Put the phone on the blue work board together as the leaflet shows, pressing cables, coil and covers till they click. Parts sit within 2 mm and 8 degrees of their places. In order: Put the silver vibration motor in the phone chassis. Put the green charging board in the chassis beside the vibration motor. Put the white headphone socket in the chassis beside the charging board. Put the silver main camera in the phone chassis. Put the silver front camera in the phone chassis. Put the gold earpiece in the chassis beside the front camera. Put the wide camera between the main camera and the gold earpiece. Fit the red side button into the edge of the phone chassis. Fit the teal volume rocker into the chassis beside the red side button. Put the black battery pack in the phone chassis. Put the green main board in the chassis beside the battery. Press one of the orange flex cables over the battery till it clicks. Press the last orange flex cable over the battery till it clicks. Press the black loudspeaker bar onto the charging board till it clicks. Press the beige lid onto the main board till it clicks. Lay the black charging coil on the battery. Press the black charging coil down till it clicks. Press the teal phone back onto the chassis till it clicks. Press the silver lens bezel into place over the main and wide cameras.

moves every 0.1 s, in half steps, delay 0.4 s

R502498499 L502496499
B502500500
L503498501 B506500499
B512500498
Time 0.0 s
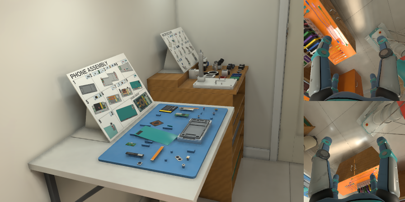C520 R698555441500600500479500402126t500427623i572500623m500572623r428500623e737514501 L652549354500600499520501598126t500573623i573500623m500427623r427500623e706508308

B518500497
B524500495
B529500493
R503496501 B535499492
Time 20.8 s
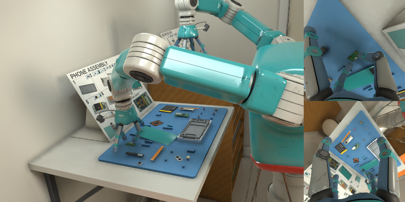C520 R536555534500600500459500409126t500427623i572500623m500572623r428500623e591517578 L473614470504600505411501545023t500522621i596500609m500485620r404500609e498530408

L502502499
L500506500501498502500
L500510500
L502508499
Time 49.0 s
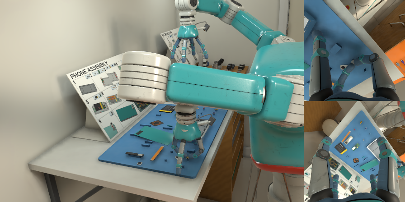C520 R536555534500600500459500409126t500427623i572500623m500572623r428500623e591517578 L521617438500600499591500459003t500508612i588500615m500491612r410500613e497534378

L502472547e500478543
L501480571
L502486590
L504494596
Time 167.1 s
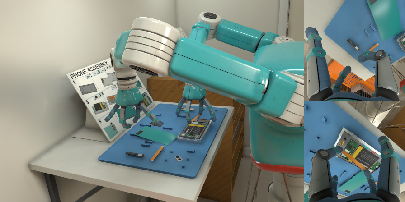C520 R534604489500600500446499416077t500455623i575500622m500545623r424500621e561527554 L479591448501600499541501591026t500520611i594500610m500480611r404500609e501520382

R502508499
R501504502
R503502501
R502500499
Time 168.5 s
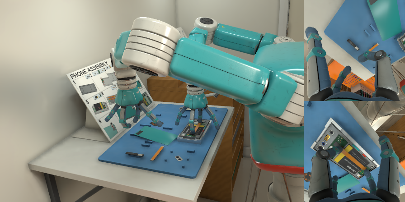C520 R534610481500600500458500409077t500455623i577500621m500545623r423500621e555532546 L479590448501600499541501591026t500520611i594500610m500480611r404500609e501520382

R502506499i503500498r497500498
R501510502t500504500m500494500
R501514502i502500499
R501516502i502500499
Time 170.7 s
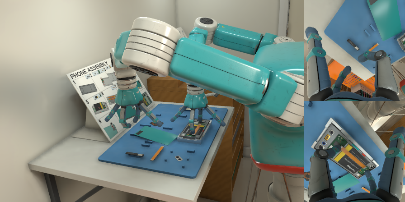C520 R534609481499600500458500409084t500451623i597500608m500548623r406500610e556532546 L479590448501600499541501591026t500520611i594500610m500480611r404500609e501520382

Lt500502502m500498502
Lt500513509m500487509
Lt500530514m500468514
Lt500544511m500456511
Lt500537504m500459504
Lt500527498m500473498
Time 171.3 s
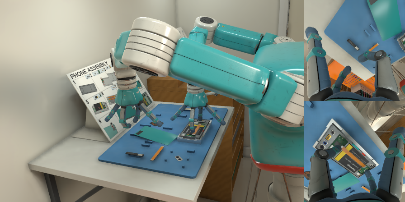C520 R534608482499600500458500409083t500452623i597500608m500549623r405500610e556531547 L479590448501600499541501591027t500520611i594500610m500480611r404500609e501520382

hold
hold
hold
R501482504500494500500 Lt500490500i502500498m500508500
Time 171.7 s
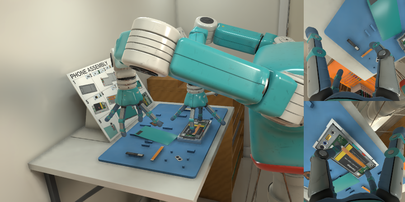C520 R534608482499600500458500409083t500452623i597500608m500549623r405500610e556531547 L479590448501600499541501591106t500560626i594500610m500440626r404500609e501520382

R500466514500488500500 L504498499t500487500m500512500
R502454539500472500500e527478537 L516500499t500488500m500512500
R504452567500454500500e540482560 L529506500t500491499m500510499
R503456587500442500500e550492575 L548520500t500494500m500511500
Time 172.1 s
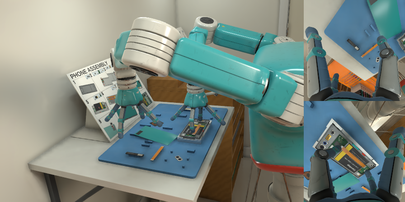C520 R534608482500600500459500409083t500452623i597500608m500549623r405500610e556531547 L479590448501600499541501591126t500573623i594500610m500428623r404500609e501520382

R501462600500438500500e557498580 L561536498t500495500m500510500
R502470604502440499500 L563554497t500495500m500505500
R502474604502444499500 L555562500t500494500m500504500
R502480604500450500500 L539558501t500500501i502500498m500507500
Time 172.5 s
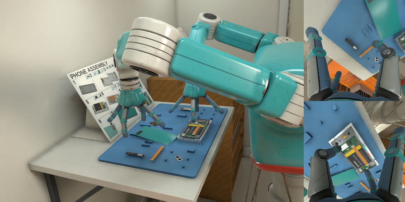C520 R534600490499600500478500402083t500452623i597500608m500549623r405500610e561528555 L482591448501600499541501591104t500559623i594500610m500441623r404500609e502520382

R501482607500456500500 L522548500t500488500i500500499m500525497r502500502
R500484605502462499500e565504548 L509536499t500498500i502500498m500501500r500500499
R501486600502470499500 L503524498m500499500
R502490583500482500500 L502512499m500488501
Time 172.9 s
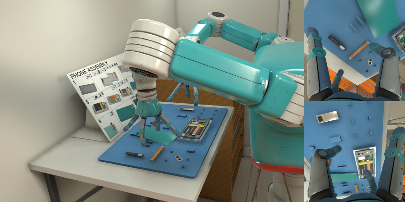C520 R534593512500600500522500402083t500452623i597500608m500549623r405500610e574529571 L494602448500600498541501591089t500552623i594500610m500450623r404500609e501522383

R501492567501490502500 L502506499t500501500r498500498
R501494545 L500504500r498500498
R502496528500498500500 L500502500r498500498
R502498513 L502500499i503500497
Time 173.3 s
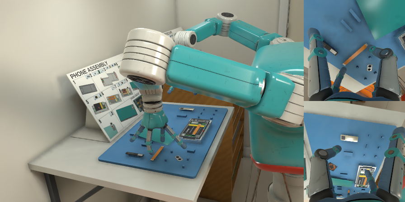C520 R533590535501600500548500412083t500452623i597500608m500549623r405500610e588530583 L497611448501600499541501591075t500548624i593500612m500459623r406500610e499525384

Lr498500498
Lr496500496
hold
hold
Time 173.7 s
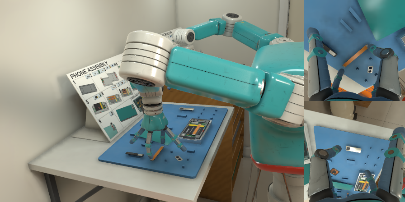C520 R533590546500600500552500415083t500452623i597500608m500549623r405500610e594532586 L497613448501600499541501591083t500549624i593500611m500452623r407500612e499526385

L500500500
L502506499
L502508499
L502506499
L502504499
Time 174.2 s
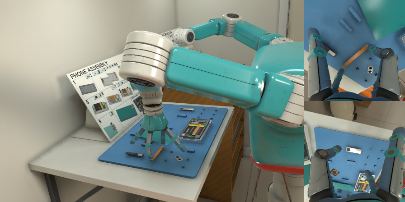C520 R533590547500600500552500415083t500452623i597500608m500549623r405500610e594532586 L497613448501600498541501591083t500549624i593500611m500452623r408500612e499526385

L502502499
hold
hold
Lt500492500m500508500
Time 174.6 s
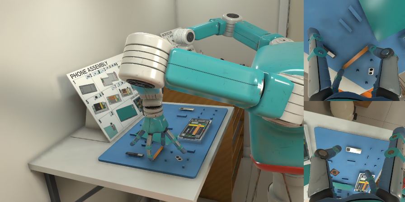C520 R533590547500600500552500415083t500452623i597500608m500549623r405500610e594532586 L497615448501600499542501591083t500549624i593500611m500452623r408500612e498527385

Lt500489500m500512500
hold
Lt500499499i503500497m500504499
Lt500495499i501500499m500509499r498500498
Lt500493498i498500502m500511498r502500501
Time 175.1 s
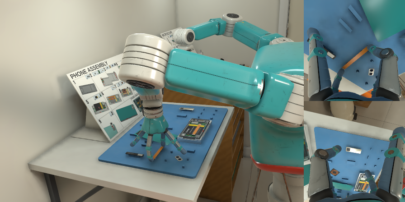C520 R533590547500600500552500415083t500452623i597500608m500549623r405500610e594532586 L497615448501600499542501591077t500545624i593500611m500454623r408500612e498527385

Lt500493499i496500503r504500503
Li495500504r504500503
Li495500503r502500502
Li495500503r501500501
hold
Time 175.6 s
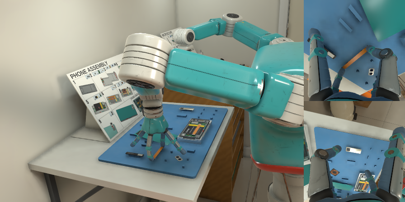C520 R533590547500600500552500415083t500452623i597500608m500549623r405500610e594532586 L497615448501600498541501591076t500545623i591500613m500455623r410500614e498527385

Li495500503
L503496501i494500503
L502492499
L500484500
R502496499 L500472500i496500502r501500500e508482497
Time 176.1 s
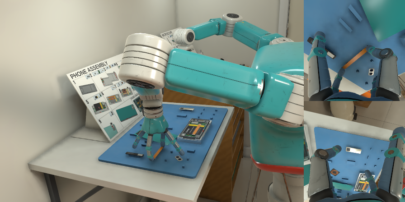C520 R533590547500600500552500415083t500452623i597500608m500549623r405500610e594532586 L497615448501600498542501591076t500545623i584500617m500455623r414500617e498527385

L503462501
L510460508
L524466522
L544474541
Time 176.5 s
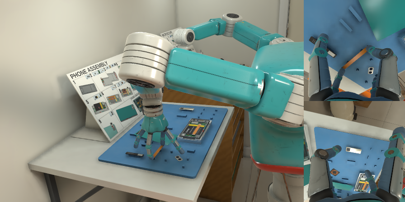C520 R533590547500600500552500415083t500452623i597500608m500549623r405500610e594532586 L497613448501600498541501591076t500545623i579500620m500455623r415500617e498527385

L561480560
L572486570
L576490572e515486584
L576496572e520488588
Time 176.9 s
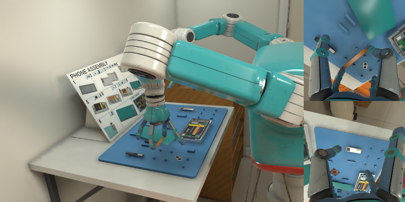C520 R533590547500600500552500415083t500452623i597500608m500549623r405500610e594532586 L502606453501600499541501591076t500545623i576500622m500455623r419500620e500522388

L576502572e522496588
L565506562e522502577
L553508551
L538510535
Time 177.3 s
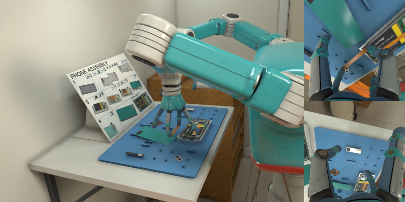C520 R533590547500600500552500415083t500452623i597500608m500549623r405500610e594532586 L515604467500600498541501591076t500545623i576500622m500455623r420500620e502520401

L525514519
L511514509
L504510502
L502506499
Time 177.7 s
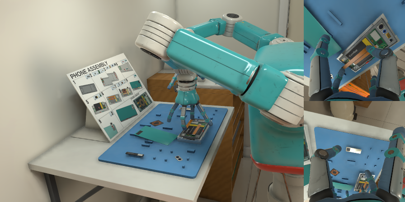C520 R533590547500600500552500415083t500452623i597500608m500549623r405500610e594532586 L527606480500600498541502591076t500545623i576500622m500455623r420500620e506520418

L501504497
hold
hold
L502498499
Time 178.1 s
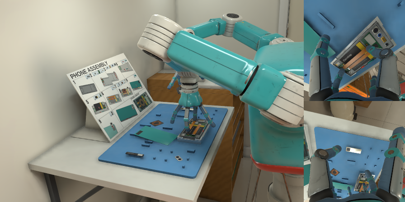C520 R533590547500600500552500415083t500452623i597500608m500549623r405500610e594532586 L529609482500600499541501591076t500545623i576500622m500455623r420500620e507521423

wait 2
L503500501t500494499m500509499
L503504501t500495499i502500499m500508499r495500497
L500506500i503500498r494500496
L500504500t500496500i505500498m500507500r493500495
L502502499i505500497m500506500
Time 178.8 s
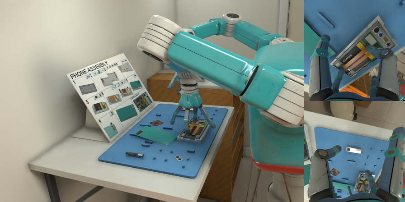C520 R533590547500600500552500415083t500452623i597500608m500549623r405500610e594532586 L529609482500600499541501591076t500545623i576500622m500455623r420500620e507522423

L502500499i505500498r495500496
L502502499t500498500i503500498m500505500r495500496
L502506499i503500498r494500496
L502510499
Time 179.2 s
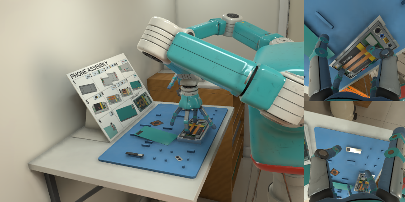C520 R533590547500600500552500415083t500452623i597500608m500549623r405500610e594532586 L529611482500600499541501591076t500545623i578500620m500455623r416500618e507523423

L502514499i502500499
L502518499i502500499m500505499
L502520499
L502520499
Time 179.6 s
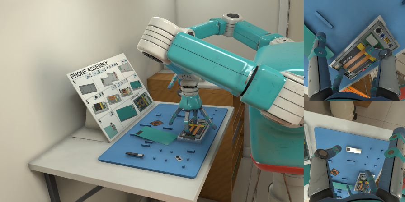C520 R534590547500600500552500415083t500452623i597500608m500549623r405500610e594532586 L529611482500600499541501591071t500541623i584500618m500457623r413500616e507523423

L501520497
L501520497
hold
hold
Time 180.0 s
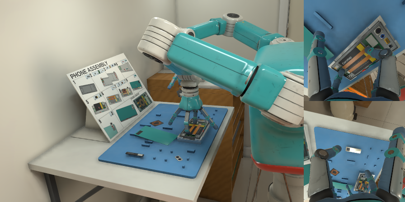C520 R534590547500600500552500415083t500452623i597500608m500549623r405500610e594532586 L529612482500600500541500591071t500540622i585500617m500455622r410500614e507523424

L501514497t500501501i502500499m500505501r499500499
L501508497t500504501i505500496m500502501r496500497
L501502497t500507501i509500493m500498501
L502498499t500507501m500496501
L502494499t500508501i507500494m500495501r497500497
L502492499t500507500m500495501r497500497
L502490499t500504500m500498500r497500497
L502488499t500501500r498500498
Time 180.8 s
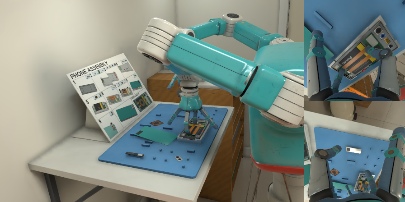C520 R533590547500600500552500415083t500452623i597500608m500549623r405500610e594532586 L529612482500600499541501591071t500541622i589500614m500456622r409500613e507523423

L500486500t500499500r498500498
L502486499t500498500
L502490499r498500498
hold
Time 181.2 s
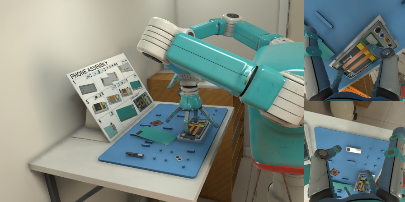C520 R533590547500600500552500415083t500452623i597500608m500549623r405500610e594532586 L529611482500600499541501591085t500550623i596500609m500451623r408500612e507523423

Lr497500497
hold
L502496499
L502488499500494500500
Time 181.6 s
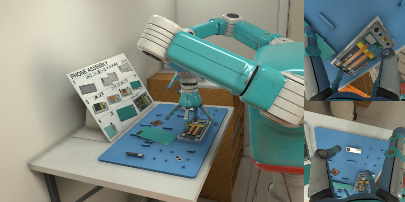C520 R533590547500600500552500415083t500452623i597500608m500549623r405500610e594532586 L529609482500600499541501591084t500549623i596500608m500451623r410500614e507522422

L501478497500488500500
L498478497500472500500
L496482493500456500500
L492486491500442500500e512474492
L491488489500432500500
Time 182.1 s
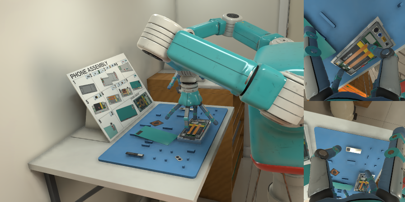C520 R533590547500600500552500415083t500452623i597500608m500549623r405500610e594532586 L529606482500600499537501593083t500548623i596500608m500451623r410500614e507520422

L492490488498428501500
L492492488498428501500
L492494491500430500500
L492496491500430500500
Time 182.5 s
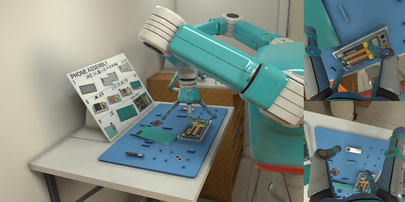C520 R533590547500600500552500415083t500452623i597500608m500549623r405500610e594532586 L528604480500600499504501600083t500548623i596500608m500451623r410500614e509517420

L492498488500430500500
L492500488500432500500
L493502490500440500500
L496502493500452500500e515484504
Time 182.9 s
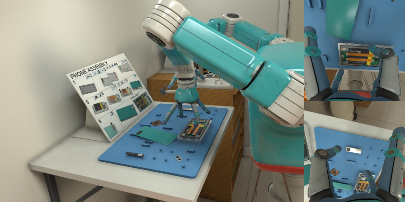C520 R533590547500600500552500415083t500452623i597500608m500549623r405500610e594532586 L526603478501600499453501588083t500548623i596500608m500451623r410500614e511512419

L497502495500466500500
L498500497498478501500
L499500498498486501500
L500500500500490500500
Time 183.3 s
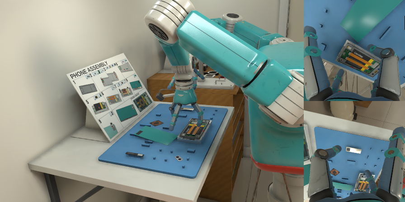C520 R533590547500600500552500415083t500452623i597500608m500549623r405500610e594532586 L524603476501600500418501557083t500548623i596500608m500451623r410500614e513509418

L502500499
L501500497500498500500
hold
hold
